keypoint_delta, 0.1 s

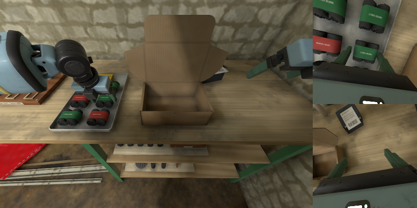R 335 192 302, 0 82 57, 100 0 0, 110. L -214 344 352, 0 96 27, 100 -1 1, 76. Base. Head 3 46. Camera 1196, 0 72 69, 100 0 0

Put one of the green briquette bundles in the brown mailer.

R500500500 L500502500495501501504501501 B500500500 E500500
